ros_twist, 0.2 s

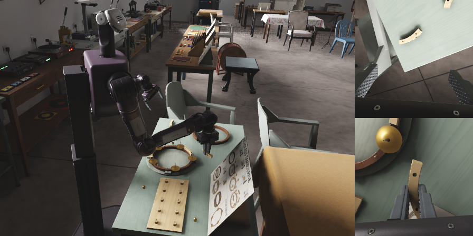R 512 -213 110, 1 0 -100, 99 11 1, 13. L 399 320 194, 46 13 -88, -78 -41 -47, 110. Base. Camera -151 -1359 973, 35 82 -45, 93 -37 3

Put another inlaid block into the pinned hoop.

right_twist: {linear: {x: -0.226, y: 0.077, z: -0.002}, angular: {x: 0.01, y: 0.00, z: 0.65}}
right_gripper: {position: 0.000}
left_twist: {linear: {x: 0.000, y: 0.000, z: 0.000}, angular: {x: 0.00, y: 0.00, z: 0.00}}
left_gripper: {position: 0.110}
cmd_vel: {linear: {x: 0.000, y: 0.000}, angular: {z: 0.00}}
